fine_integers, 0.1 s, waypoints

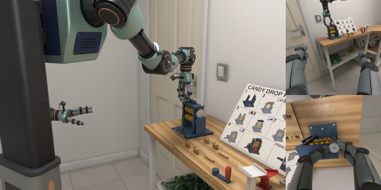R 646 -229 1020, 0 0 -100, 64 77 0, 18, tips 0 -18 145, 12 18 147, -12 17 146. L 373 226 931, 44 -90 -2, -88 -43 -19, 126, tips 0 75 145, 12 -74 147, -12 -74 147. Base. Camera -523 -693 1339, 83 51 -23, 52 -85 -2
64642,-22946,102013,-10603,-29517,-8,1795,0,-1753,14500,1152,1849,14657,-1151,1655,14595,37344,22583,93081,14928,-11471,16569,12610,0,7515,14544,1151,-7409,14653,-1151,-7409,14653,0,0,0

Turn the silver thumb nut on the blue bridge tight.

64563,-22905,102002,-14592,-27750,-2,328,0,31,13759,1152,338,14106,-1152,507,14146,37318,22608,93088,14938,-11660,16597,12610,0,7516,14544,1152,-7410,14652,-1151,-7410,14652,2,13,-1
